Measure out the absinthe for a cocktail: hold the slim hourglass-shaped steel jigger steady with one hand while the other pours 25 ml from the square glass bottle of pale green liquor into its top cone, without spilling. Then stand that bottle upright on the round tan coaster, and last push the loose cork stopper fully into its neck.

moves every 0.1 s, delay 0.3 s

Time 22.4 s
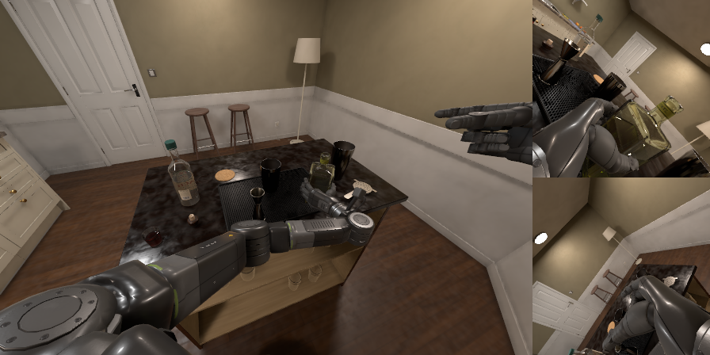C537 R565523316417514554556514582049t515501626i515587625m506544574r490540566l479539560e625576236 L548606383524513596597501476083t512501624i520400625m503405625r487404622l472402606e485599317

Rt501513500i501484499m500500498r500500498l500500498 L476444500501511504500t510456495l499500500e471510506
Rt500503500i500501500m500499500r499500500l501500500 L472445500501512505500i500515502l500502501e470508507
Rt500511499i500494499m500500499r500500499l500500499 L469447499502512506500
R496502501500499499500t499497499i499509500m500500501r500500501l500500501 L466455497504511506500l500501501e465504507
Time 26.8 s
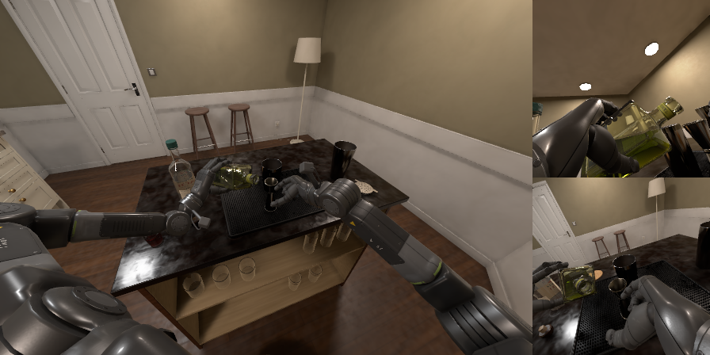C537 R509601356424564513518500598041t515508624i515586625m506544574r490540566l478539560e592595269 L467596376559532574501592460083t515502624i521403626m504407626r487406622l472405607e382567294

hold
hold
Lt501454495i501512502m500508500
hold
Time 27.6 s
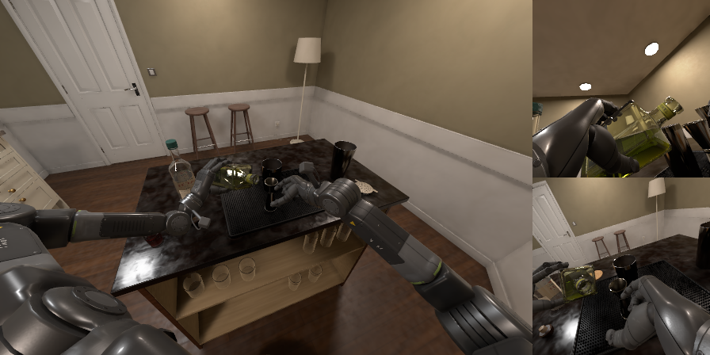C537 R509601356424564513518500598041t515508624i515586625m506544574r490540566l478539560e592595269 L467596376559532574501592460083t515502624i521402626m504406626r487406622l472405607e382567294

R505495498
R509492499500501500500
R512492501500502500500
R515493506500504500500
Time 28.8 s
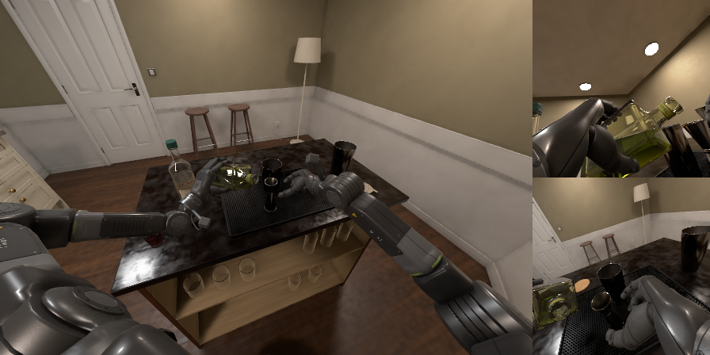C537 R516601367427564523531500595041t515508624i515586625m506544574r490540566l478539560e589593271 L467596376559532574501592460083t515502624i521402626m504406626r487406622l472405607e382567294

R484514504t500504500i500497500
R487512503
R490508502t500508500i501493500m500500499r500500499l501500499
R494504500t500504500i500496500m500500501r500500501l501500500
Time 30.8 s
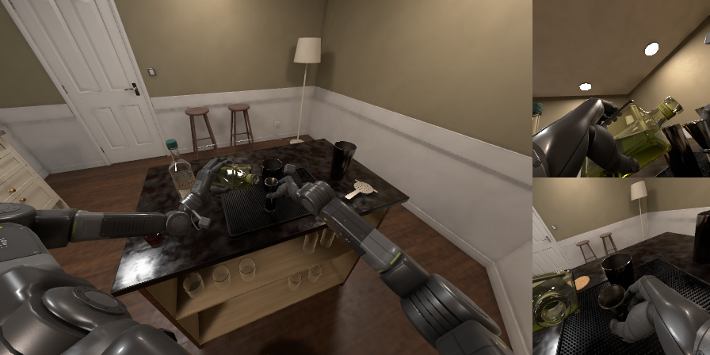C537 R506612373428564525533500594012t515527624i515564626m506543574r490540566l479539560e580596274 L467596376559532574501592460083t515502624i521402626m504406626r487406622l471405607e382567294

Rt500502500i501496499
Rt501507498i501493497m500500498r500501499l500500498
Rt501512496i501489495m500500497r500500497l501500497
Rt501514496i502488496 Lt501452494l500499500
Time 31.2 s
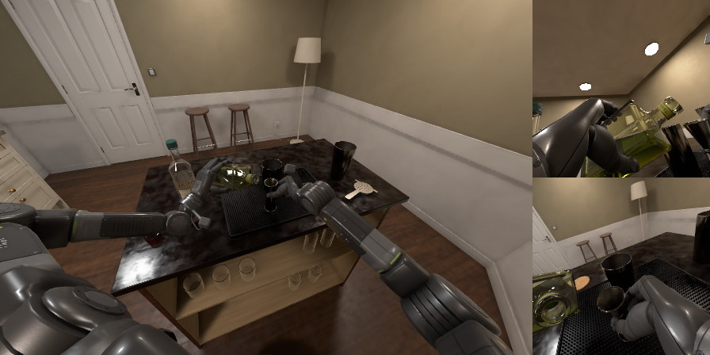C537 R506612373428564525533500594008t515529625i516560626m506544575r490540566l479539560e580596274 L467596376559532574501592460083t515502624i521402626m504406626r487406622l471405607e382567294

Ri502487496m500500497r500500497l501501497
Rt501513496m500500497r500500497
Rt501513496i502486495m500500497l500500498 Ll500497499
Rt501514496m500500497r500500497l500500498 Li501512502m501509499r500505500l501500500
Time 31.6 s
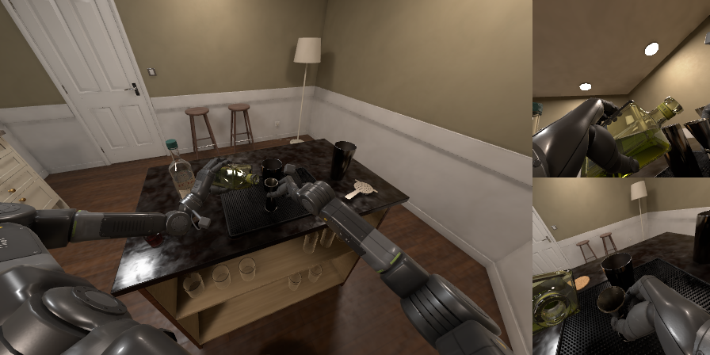C537 R506612373428564525533500594006t515531624i516559625m506544572r490540563l479539557e580596274 L467596376559532574501592460083t515502624i521402626m504406626r487406622l471404607e382567294

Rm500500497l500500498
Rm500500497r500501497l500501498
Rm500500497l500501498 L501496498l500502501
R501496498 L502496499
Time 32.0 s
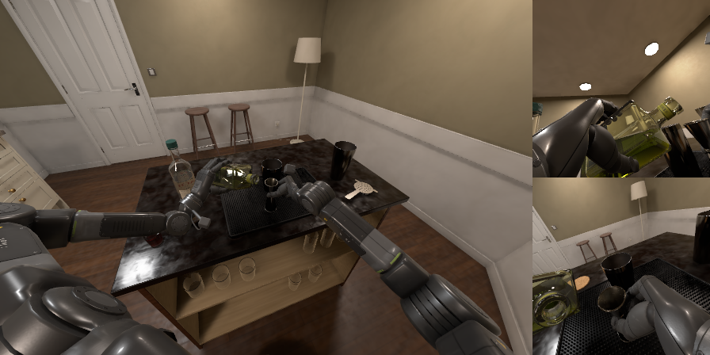C537 R506612373428564525533500594006t515531624i516559625m506544568r490540560l479540554e580596274 L467596376559532574501592460083t515502624i521402626m504406626r487406622l472403606e382567294

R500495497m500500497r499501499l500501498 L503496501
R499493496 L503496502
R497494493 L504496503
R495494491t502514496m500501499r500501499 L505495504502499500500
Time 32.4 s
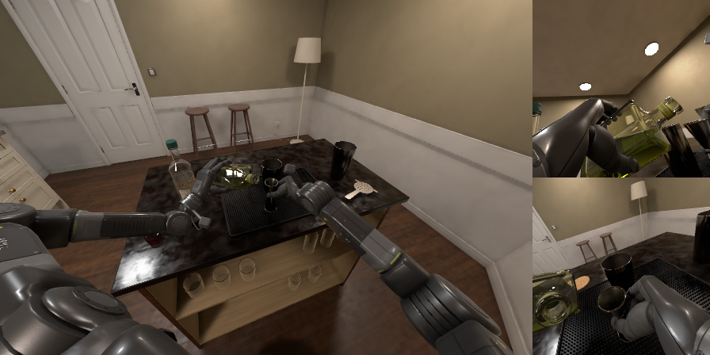C537 R506612372428564525533500594006t515531624i516559625m506544565r490541557l478541552e580596274 L468596376559532574501592460083t515502624i521402626m504406626r487406622l472404607e382567294

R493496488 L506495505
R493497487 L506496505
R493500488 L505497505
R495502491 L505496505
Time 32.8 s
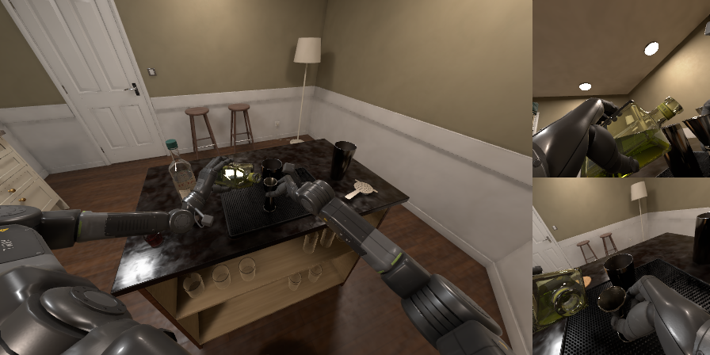C537 R504610370428564525533500594006t515531624i516559625m506545563r490542556l478542551e580597273 L469596378558531575501592460083t515502624i521402626m504406626r487406622l472404607e383571295

R496504493 L505496504
R498503495 L504496503502500500500
R500502497 L502497501
R501501498 L502496500
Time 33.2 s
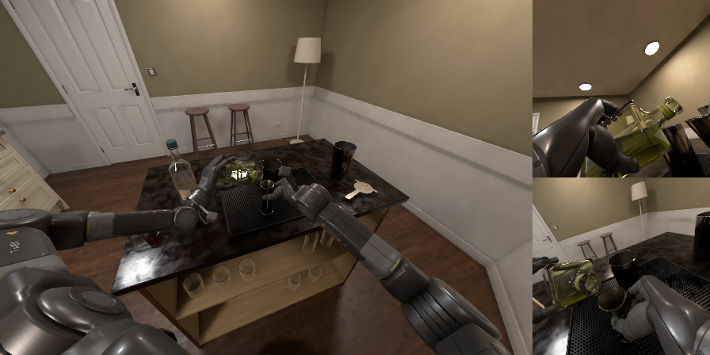C537 R501611367428564525533500594006t516531624i516559625m506545563r490542556l478542551e580599272 L471596382558531575501592460083t515502624i521402626m504406626r487406622l472404607e385574296

R501500498
hold
hold
hold
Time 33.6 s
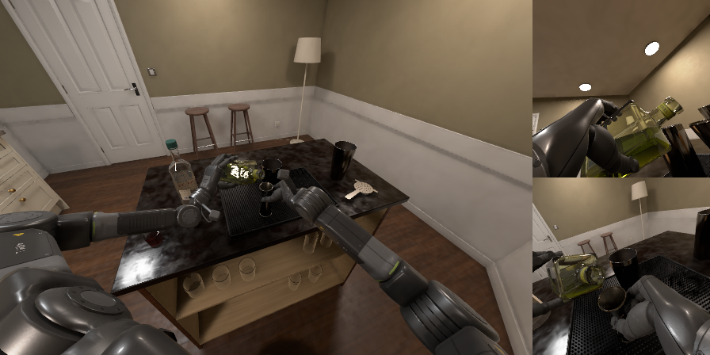C537 R501612366427564525533500594006t516531624i516559625m506545563r490542556l478542551e580599272 L472596383558531575501592461083t515502624i521402626m504406626r487406622l472404607e385575296

hold
Lt502452494l500502501
hold
hold
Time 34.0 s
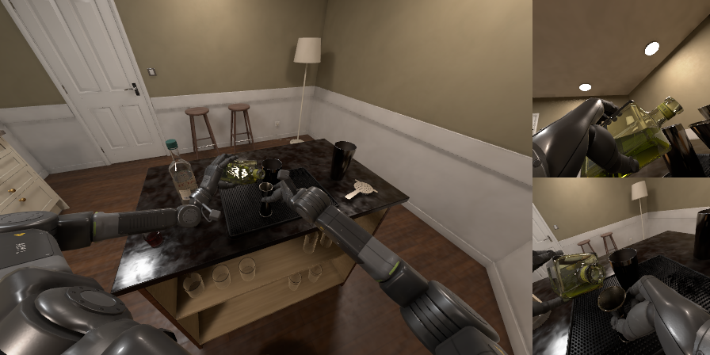C537 R501612366428564525533500594006t516531624i516559625m506545563r490542556l478542551e580599272 L472596383558531575501592461083t515502624i521402626m504406626r487406622l472404607e385575296

hold
hold
hold
hold
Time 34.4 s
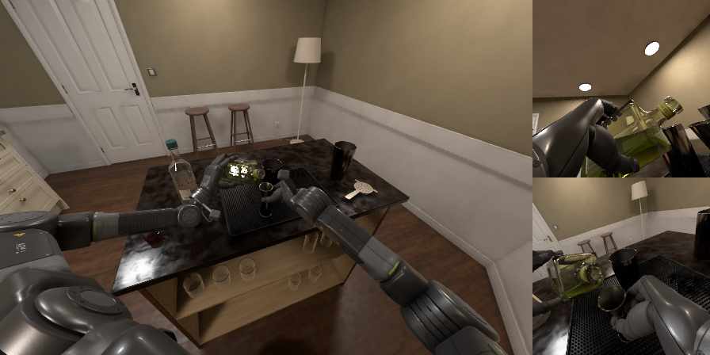C537 R501612366428564525533500594006t516531624i516559625m506545563r490542556l478542551e580599272 L472596383558531575501592461083t515502624i521402626m504406626r487406622l472405607e385575296

hold
hold
L501495497502500501500
L501495497503501502500
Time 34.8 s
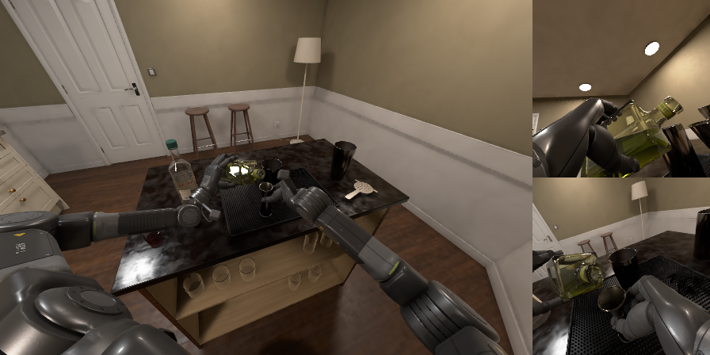C537 R501612366428564525533500594006t516531624i516559625m506545563r490542556l478542551e580599272 L472596383558531575501592461083t515502624i521402626m504406626r487406622l472405607e385575296

L501495497503501503500
L501494497503501503500
L501494496504501504500
L502493496505501504500
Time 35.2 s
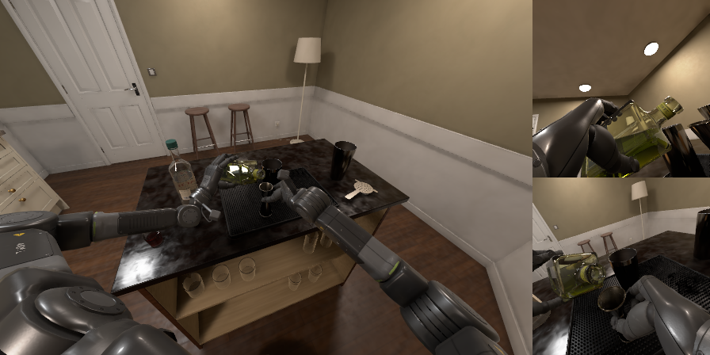C537 R501612366428564525533500594006t516531624i516559625m506545563r490542556l478542551e580599272 L472596383558531575500593462083t516502624i521402626m504406626r487406622l472405607e385575296

L502494496505501504500
L502494497505501504500
L502494497504501504500
L501494497504501504500
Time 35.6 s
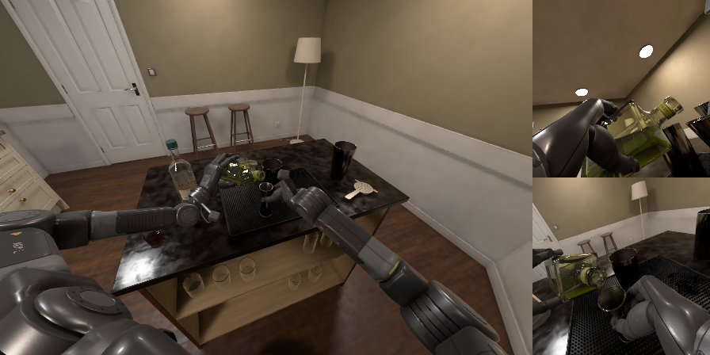C537 R501612366428564525533500594006t516531624i516559625m506545563r490542556l478542551e580599272 L472595382558531576494594466083t516502624i521402626m504406626r487406622l472405607e385574296

L501494496
L501495497503500502500
L501495497
L501495498502500501500
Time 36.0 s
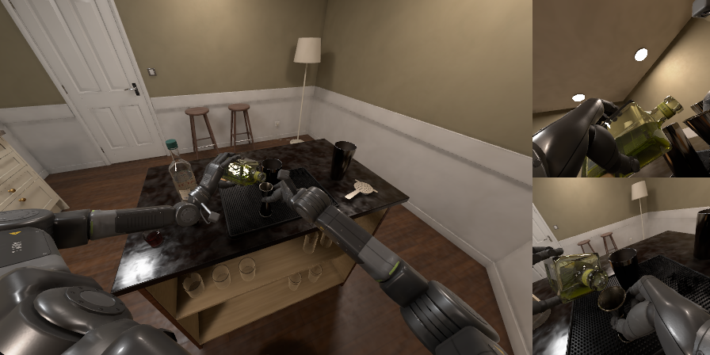C537 R501612366428564525533500594006t516531624i516559625m506545563r490542556l478542551e580599272 L473594382557531576489595470083t516502624i521402626m504406626r487406622l472405607e385573296

hold
L500496498t499452494i500513502r500506500
hold
hold
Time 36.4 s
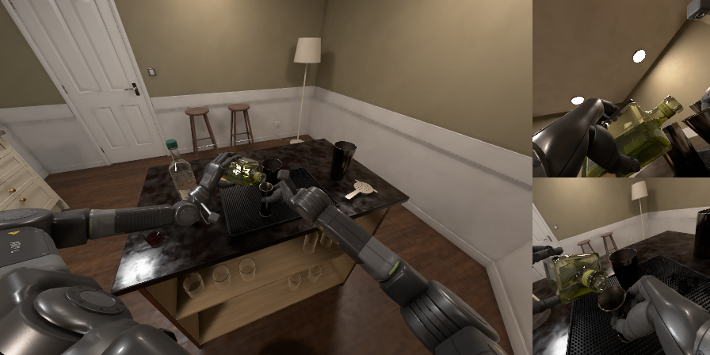C537 R501612366428564525533500594006t516531624i516559625m506545563r490542556l478542551e580599272 L473594382557531576488595471083t516502624i521402626m504406626r487406622l472405607e385573296

hold
hold
L501495497502500501500
hold
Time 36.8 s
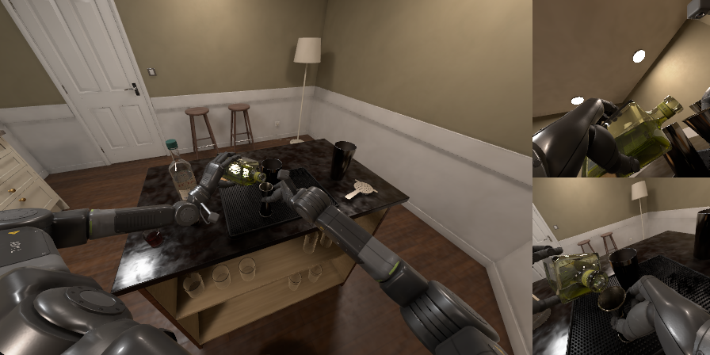C537 R501612366428564525533500594006t516531624i516559625m506545563r490542556l478542551e580599272 L473594382557531576488595471083t516502624i520402626m504407626r487407622l472405607e385573296

hold
hold
hold
hold
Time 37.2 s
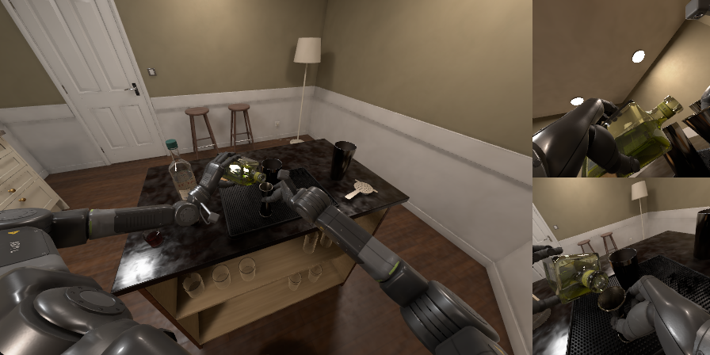C537 R501612366428564525533500594006t516531624i516559625m506545563r490542556l478542551e580599272 L473594382557531577487595472083t516502624i520402626m504407626r487407622l472405607e385573296

hold
L500495498502500501500
hold
hold
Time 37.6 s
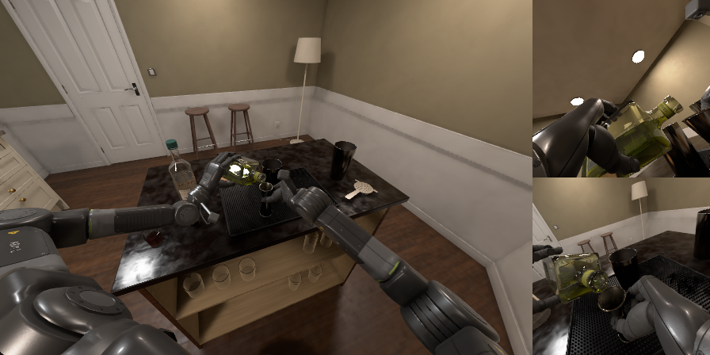C537 R501612366428564525533500594006t516531624i516559625m506545563r490542556l478542551e580599272 L473594382557531577487595472083t516502624i520402626m504407626r487407622l472405607e385573296

L501496497t498452494i501513502l500502501
hold
hold
hold
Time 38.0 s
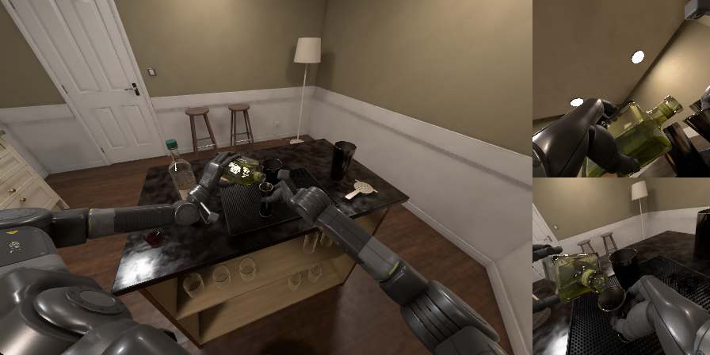C537 R501612366428564525533500594006t516531624i516559625m506545563r490542556l478542551e580599272 L473593382556531577486595472083t516502624i520402626m504407626r487407622l472405607e384573296

hold
hold
hold
hold
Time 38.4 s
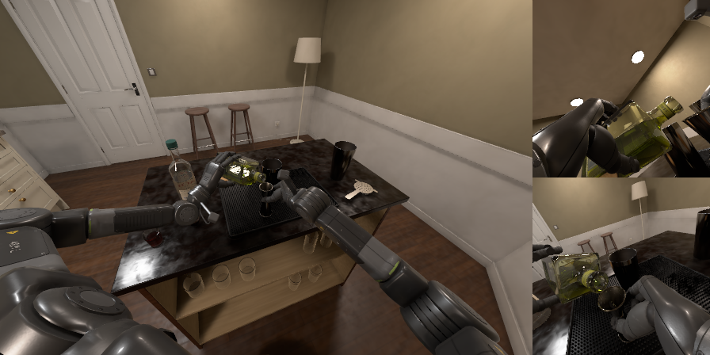C537 R501612366428564525533500594006t516531624i516559625m506545563r490542556l478542551e580599272 L473593382556531577486595472083t516502624i520403626m504407626r487407622l472405607e384573296

L501495498502500501500
hold
hold
hold
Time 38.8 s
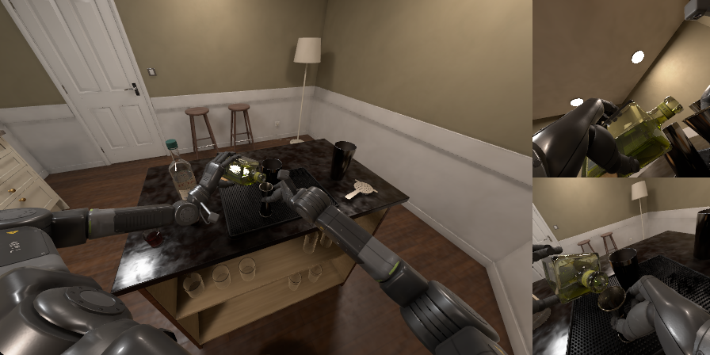C537 R501612366428564525533500594006t516531624i516559625m506545563r490542556l478542551e580599272 L473593382556531577486595472083t516502624i520403626m504407626r487407622l472405607e385573296

L500496497
hold
hold
hold
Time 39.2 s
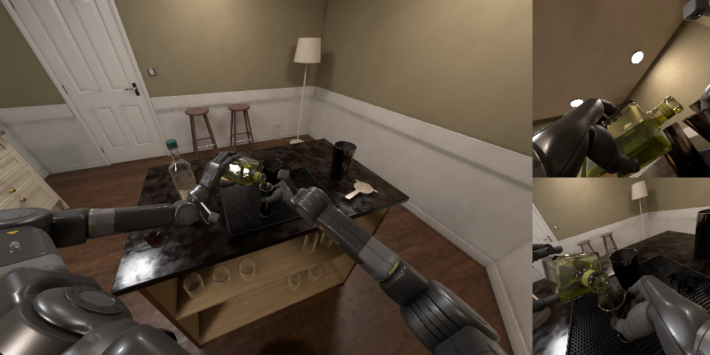C537 R501612366428564525533500594006t516531624i516559625m506545563r490542556l478542551e580599272 L473593382556530577486595473083t516502624i520403626m504407626r487407622l472405607e384573296

hold
hold
hold
hold
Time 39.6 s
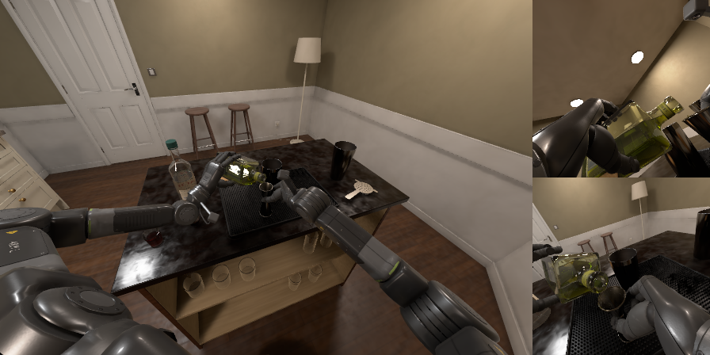C537 R501612366428564525533500594006t516531624i516559625m506545563r490542556l478542551e580599272 L473593382556531577486595473083t516502624i520403626m504407626r487407622l472405607e384573296

hold
hold
hold
hold
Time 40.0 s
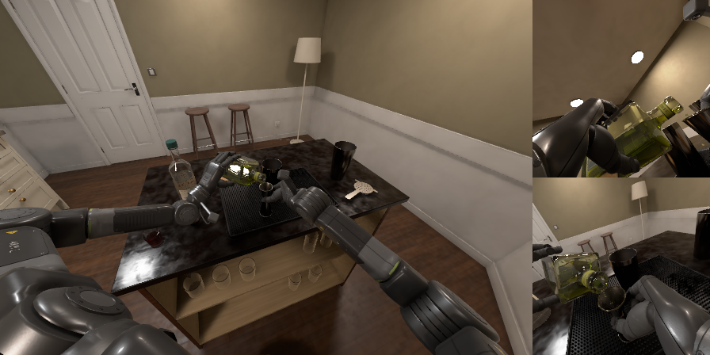C537 R501612366428564525533500594006t516531624i516559625m506545563r490542556l478542551e580599272 L473593382556531577486595473083t516502624i520403626m504407626r487407622l472405607e384573296

L501495498502500501500
hold
hold
hold
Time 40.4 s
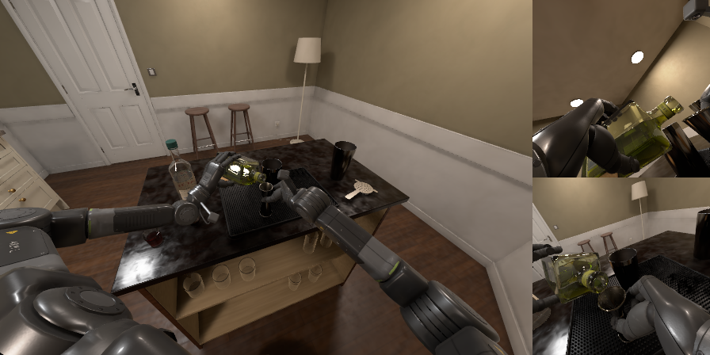C537 R501612366428564525533500594006t516531624i516559625m506545563r490542556l478542551e580599272 L473593382556531577486595473083t516502624i520403626m504407626r487407622l472405607e384573296

hold
hold
hold
hold
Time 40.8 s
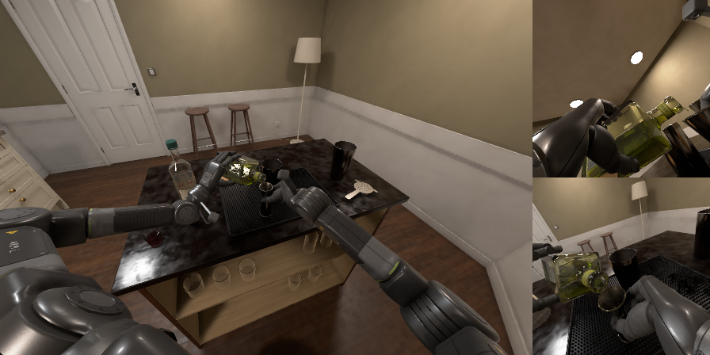C537 R501612366428564525533500594006t516531624i516559625m506545563r490542556l478542551e580599272 L473593382556530577485595473083t516502624i520403626m504407626r487407622l472405607e384573296

hold
hold
hold
Lt497453494i502512502m500509500r501506501
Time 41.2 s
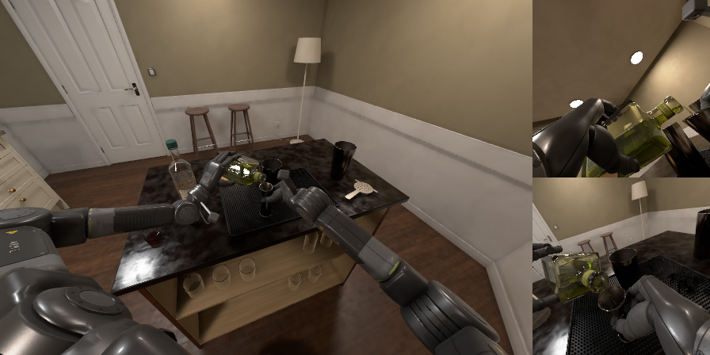C537 R501612366428564525533500594006t516531624i516559625m506545563r490542556l478542551e580599272 L473593382556530577485595473083t516502624i520403626m504407626r487407622l472405607e384573296

hold
hold
Lr500505500
hold
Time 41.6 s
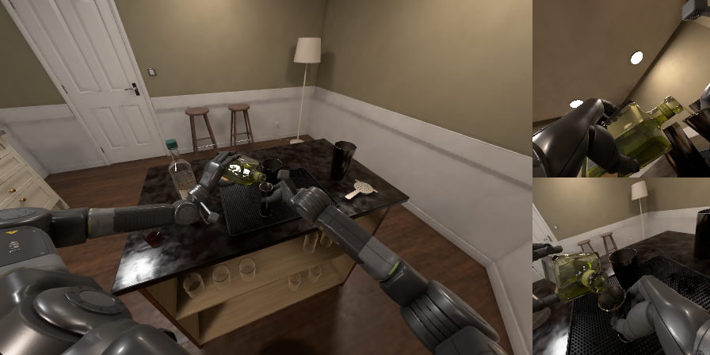C537 R501612366428564525533500594006t516531624i516559625m506545563r490542556l478542551e580599272 L473593382556530577485595473083t515502624i521403626m504407626r488406622l472405607e384573296

hold
hold
Lt499452494
hold
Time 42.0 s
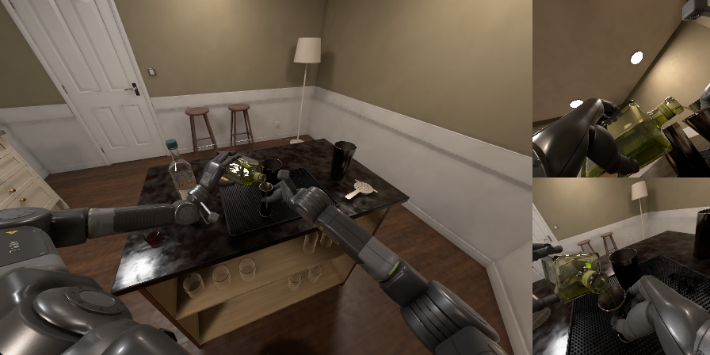C537 R501612366428564525533500594006t516531624i516559625m506545563r490542556l478542551e580599272 L473593382556530577485595473083t515502624i521403626m504407626r488406622l472405607e384573296

hold
hold
hold
hold
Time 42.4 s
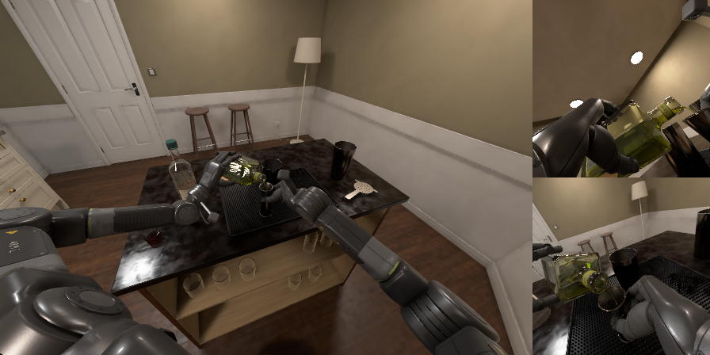C537 R501612366428564525533500594006t516531624i516559625m506545563r490542556l478542551e580599272 L473593382556530577485595473083t515502624i521403626m504407626r488406622l472405607e384573296

hold
hold
Lt500452494i500512502
hold
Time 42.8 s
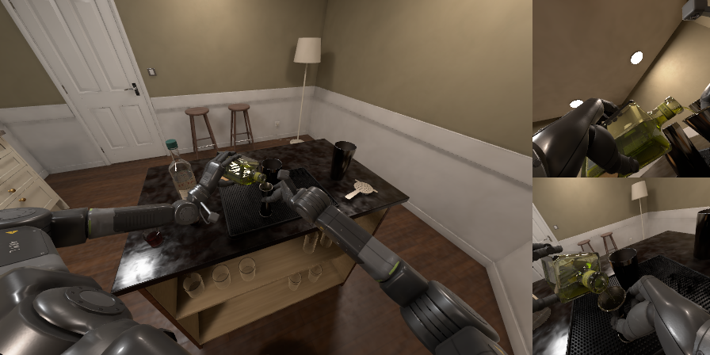C537 R501612366428564525533500594006t516531624i516559625m506545563r490542556l478542551e580599272 L473593382556530577485595473083t515502624i521403626m504407626r488406622l472405607e384573296

hold
L500497497501500499500
L500501498498500496500
L500505498495500493500
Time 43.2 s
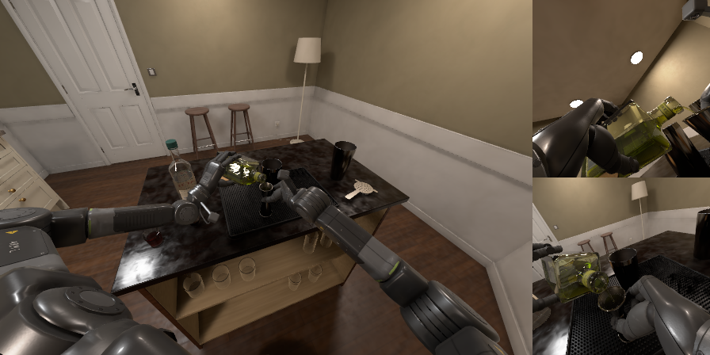C537 R501612366428564525533500594006t516531624i516559625m506545563r490542556l478542551e580599272 L473593382556530577485595473083t515502624i520402626m504407626r487406622l472405607e384573296

L500506498495500493500
L500504498496500494500
L500502498498500496500
L500500498499500497500
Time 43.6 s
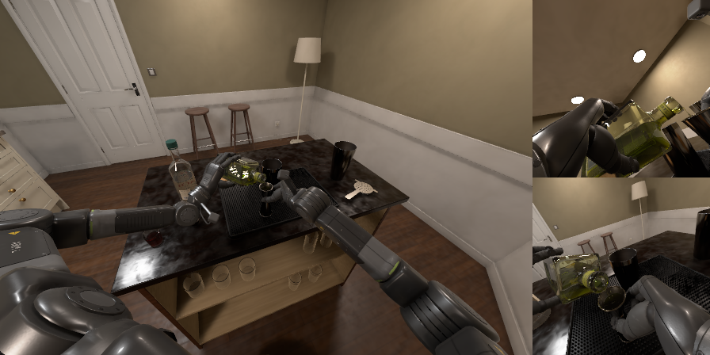C537 R501612366428564525533500594006t516531624i516559625m506545563r490542556l478542551e580599272 L473595382558531575491594468083t515502624i520402626m504407626r487406622l472405607e385574296

hold
hold
L501496497
hold
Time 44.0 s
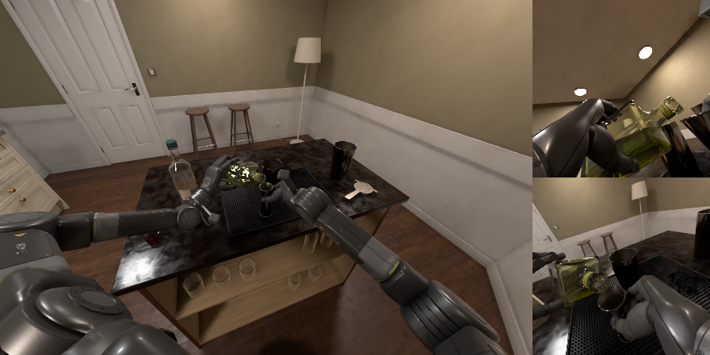C537 R501612366428564525533500594006t516531624i516559625m506545563r490542556l478542551e580599272 L473597382560531574497593464083t515502624i520402626m503407626r487406622l472405607e385576296

hold
hold
hold
hold
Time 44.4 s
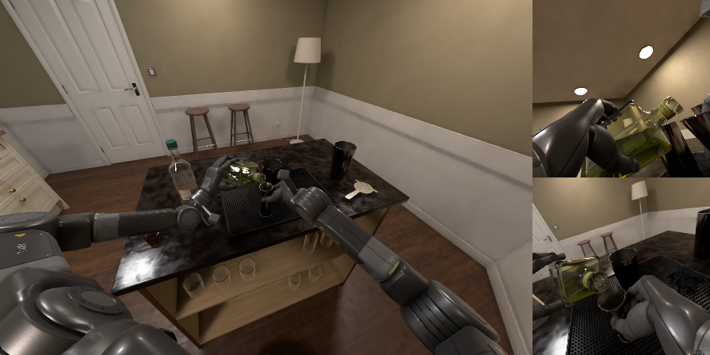C537 R501612366428564525533500594006t516531624i516559625m506545563r490542556l478542551e580599272 L473597382560531574497593464083t515502624i520402626m503407626r487406622l472405607e385576296

Rt500514496r500501500
hold
Lt501453494l499502501
hold
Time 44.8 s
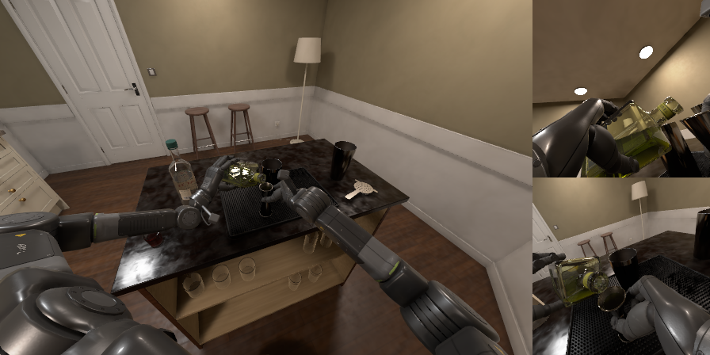C537 R501612366428564525533500594006t516531624i516559625m506545563r490542556l478542551e580599272 L473597382560531574497593464083t515502624i520402626m503407626r487406622l472405607e385576296

hold
hold
hold
hold
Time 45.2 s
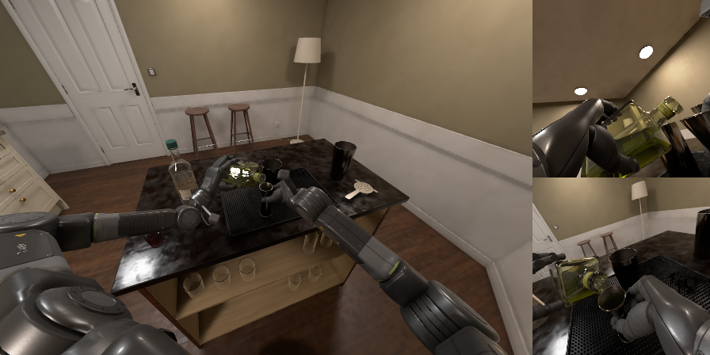C537 R501612366428564525533500594006t516531624i516559625m506545563r490543556l478542551e580599272 L473597382560531574497593464083t515502624i520402626m503407626r487406622l471405607e385576296

hold
hold
hold
L500495498502500501500
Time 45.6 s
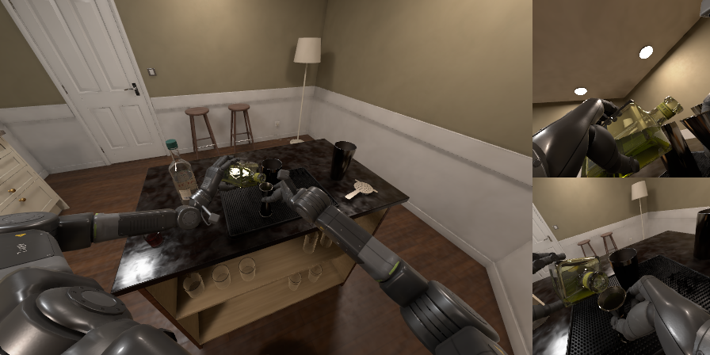C537 R501612366428564525533500594006t516531624i516559625m506545563r490543556l478542551e580599272 L473597382560531574497593464083t515502624i520402626m503407626r487406622l471405607e385576296

L500494498502500502500
L500492498503500503500
L501491497504500504500
L501491497505500504500
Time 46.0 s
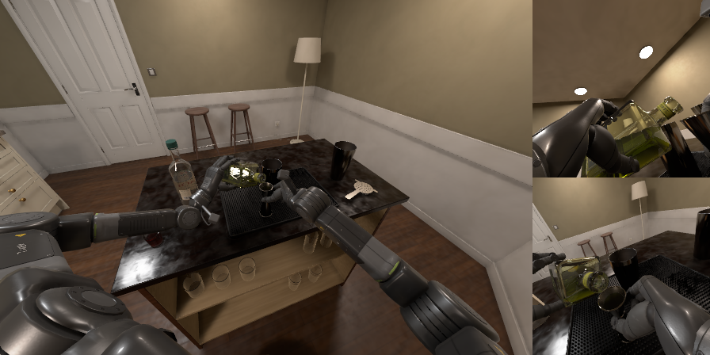C537 R501612366428564525533500594006t516531624i516559625m506545563r490543556l478542551e580599272 L473597382560531574496593465083t515502624i520402626m503407626r487406622l471405607e385575296

L501491497505500504500
L501491498504500503500
L501492498504500503500
L501493498504500503500
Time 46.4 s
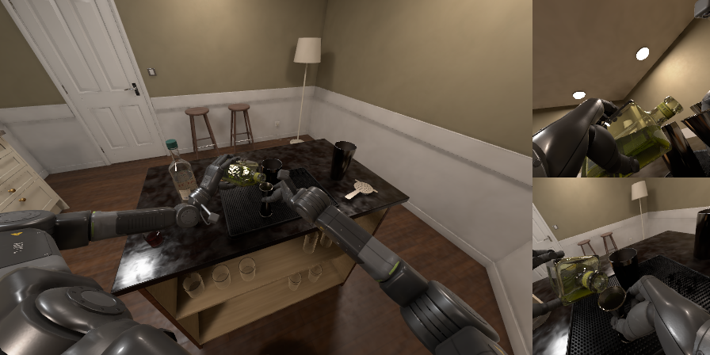C537 R501612366428564525533500594006t516531624i516559625m506545563r490543556l478542551e580599272 L473595382558531575491594468083t515502624i520402626m503407626r487406622l471405607e385574296

L500493498
L500493498502500502500
L501494497502500501500
Lt499453494i501513502l501502501
